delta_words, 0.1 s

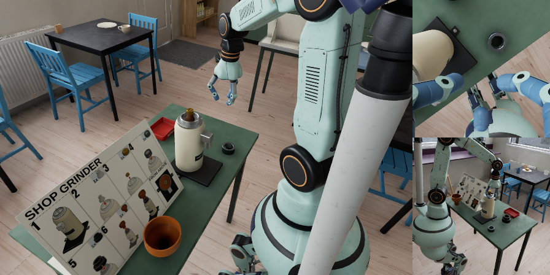R 96 456 773, 1 100 1, 99 -1 -12, 41, tips 0 -30 145, 24 14 144, -24 14 144. Base. Camera 742, 4 64 77, 100 -6 0

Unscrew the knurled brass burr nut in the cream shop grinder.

R left 54 up 17 near 29 tipnear 1 cw 8 open 9t500495502i505503503m494503502
